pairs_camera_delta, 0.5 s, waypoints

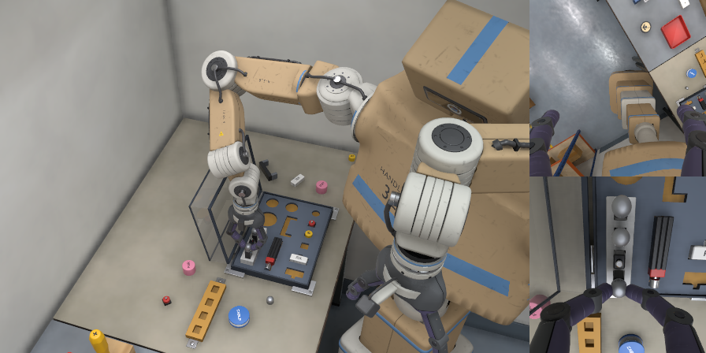R -44 175 1505, 1 70 71, 95 22 -23, 12, tips 0 -13 146, 0 15 146. L 173 201 775, -1 71 71, -66 -53 53, 126, tips 0 75 146, 0 -74 147. Base. Camera 1275, -1 -70 -71

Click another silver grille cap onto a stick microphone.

R: position x=+0 y=+7 z=+7 grip=-12 thumb thumb_x=+0 thumb_y=+25 thumb_z=-13 index index_x=+0 index_y=-36 index_z=-21 | L: position x=+0 y=+0 z=+0 | base forward=+0 left=+0 turn_left=+0.0
